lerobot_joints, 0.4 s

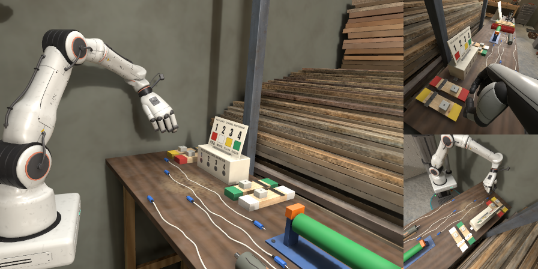R joints -54 26 82 -63 90 121, 561 430 146, 36 28 -89, 29 -94 -18, 3, tips 25 49 155, 26 84 156, 8 62 105, -14 57 94, -31 55 84. Torso joints 441. Base. Camera 266 -809 443, 33 91 -24, 94 -33 5
{"j1.pos": -53.7, "j2.pos": 25.7, "j3.pos": 82.0, "j4.pos": -63.0, "j5.pos": 90.1, "j6.pos": 120.5, "grip.pos": 2, "thumb_x.pos": 24.5, "thumb_y.pos": 48.7, "thumb_z.pos": 154.9, "index_x.pos": 26.2, "index_y.pos": 84.1, "index_z.pos": 156.5, "middle_x.pos": 7.9, "middle_y.pos": 61.8, "middle_z.pos": 105.5, "ring_x.pos": -14.1, "ring_y.pos": 57.0, "ring_z.pos": 94.1, "little_x.pos": -30.7, "little_y.pos": 55.4, "little_z.pos": 84.4, "t1.pos": 440.6, "forward.pos": 0.0, "left.pos": 0.0, "turn_left.pos": 0.0}

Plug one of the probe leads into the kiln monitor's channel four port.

{"j1.pos": -53.6, "j2.pos": 25.6, "j3.pos": 81.4, "j4.pos": -63.1, "j5.pos": 90.8, "j6.pos": 119.8, "grip.pos": 2, "thumb_x.pos": 24.6, "thumb_y.pos": 48.8, "thumb_z.pos": 154.9, "index_x.pos": 25.6, "index_y.pos": 84.1, "index_z.pos": 156.5, "middle_x.pos": 7.8, "middle_y.pos": 61.7, "middle_z.pos": 105.5, "ring_x.pos": -14.2, "ring_y.pos": 57.1, "ring_z.pos": 94.7, "little_x.pos": -30.1, "little_y.pos": 56.3, "little_z.pos": 84.7, "t1.pos": 397.3, "forward.pos": 0.0, "left.pos": 0.0, "turn_left.pos": 0.0}
